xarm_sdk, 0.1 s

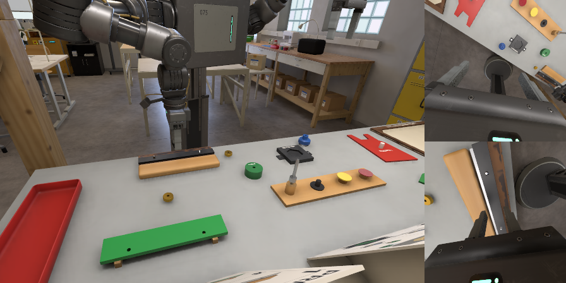R 373 -323 67, 3 -1 -100, -95 32 -3, 37. L 546 185 385, 0 0 -100, 0 -100 0, 110. Camera 930 -590 414, -70 52 -49, 58 81 3
right.set_servo_cartesian([373.0, -322.6, 66.9, -178.3, -0.3, -108.9])
right.set_gripper_position(287)
left.set_servo_cartesian([545.8, 184.8, 385.1, -180.0, 0.0, 0.0])
left.set_gripper_position(850)

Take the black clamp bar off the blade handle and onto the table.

right.set_servo_cartesian([370.9, -322.6, 53.7, -172.4, -0.1, -108.7])
left.set_servo_cartesian([545.6, 184.8, 385.1, -180.0, 0.0, 0.1])
